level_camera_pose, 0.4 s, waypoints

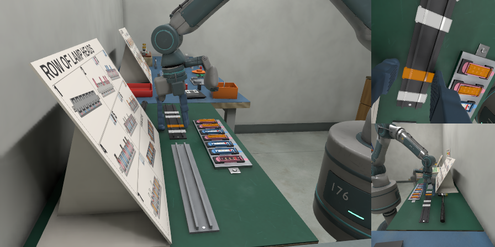R 0 289 770, 19 98 2, 97 -19 14, 56. Base. Camera 310, 1 35 94, 100 -2 0
R500572442519598502597481514056 B500500500

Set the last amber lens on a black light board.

R500572443518598502597481514046
